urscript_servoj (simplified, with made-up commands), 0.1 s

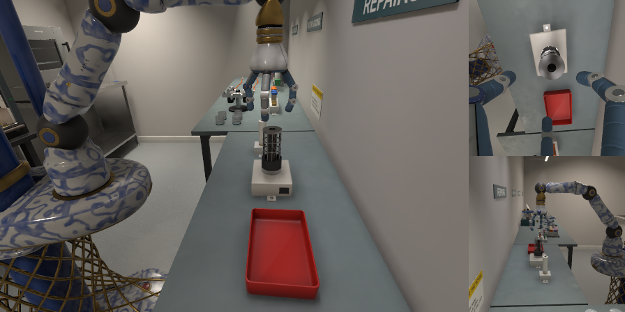R joints 9 33 2 60 -1 87 45, 590 -77 234, -1 0 -100, 61 -79 0, 96, tips 0 -57 147, 48 28 147, -48 28 147. Torso joints 525. Camera 436 -636 388, 10 89 -44, 99 -14 -5
servoj([0.1580, 0.5741, 0.0276, 1.0550, -0.0198, 1.5239, 0.7812])
rq_move(83)
set_thumb([0.000, -0.057, 0.147])
set_index([0.048, 0.028, 0.147])
set_middle([-0.048, 0.028, 0.147])
set_torso([0.525])

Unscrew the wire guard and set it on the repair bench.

servoj([0.1001, 0.6248, -0.0240, 0.9918, 0.0076, 1.5303, 1.0743])
rq_move(76)
set_thumb([0.000, -0.058, 0.146])
set_index([0.050, 0.029, 0.147])
set_middle([-0.050, 0.029, 0.147])
